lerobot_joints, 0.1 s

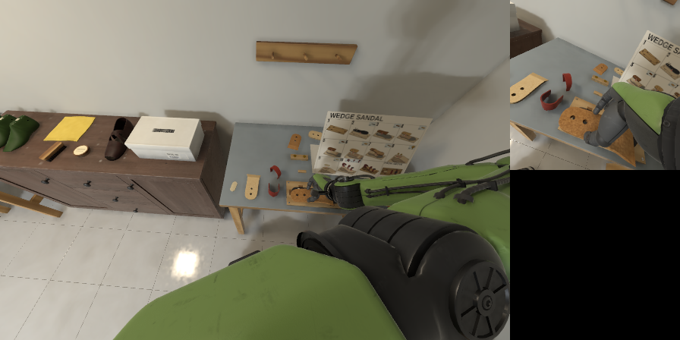R joints -58 85 135 -53 117, 290 -329 125, 1 21 -98, 86 -50 -10, 25, tips 16 20 124, 16 75 125, 6 45 64, -10 42 56. Torso joints 801. Base. Head -22 58. Camera 113 -27 741, 49 -20 -85, -38 -93 0
{"j1.pos": -57.5, "j2.pos": 84.7, "j3.pos": 135.0, "j4.pos": -53.0, "j5.pos": 116.6, "grip.pos": 26, "thumb_x.pos": 15.8, "thumb_y.pos": 19.9, "thumb_z.pos": 124.2, "index_x.pos": 15.7, "index_y.pos": 74.7, "index_z.pos": 125.3, "middle_x.pos": 6.3, "middle_y.pos": 44.7, "middle_z.pos": 63.7, "ring_x.pos": -9.8, "ring_y.pos": 42.3, "ring_z.pos": 56.2, "t1.pos": 800.5, "forward.pos": 0.0, "left.pos": 0.0, "turn_left.pos": 0.0, "pan.pos": -22.0, "tilt.pos": 58.0}

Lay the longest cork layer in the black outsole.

{"j1.pos": -57.0, "j2.pos": 84.4, "j3.pos": 134.2, "j4.pos": -52.1, "j5.pos": 116.4, "grip.pos": 10, "thumb_x.pos": 16.5, "thumb_y.pos": 31.5, "thumb_z.pos": 122.2, "index_x.pos": 16.7, "index_y.pos": 63.3, "index_z.pos": 123.4, "middle_x.pos": 6.3, "middle_y.pos": 44.7, "middle_z.pos": 63.7, "ring_x.pos": -9.8, "ring_y.pos": 42.3, "ring_z.pos": 56.1, "t1.pos": 800.5, "forward.pos": 0.0, "left.pos": 0.0, "turn_left.pos": 0.0, "pan.pos": -22.0, "tilt.pos": 57.9}
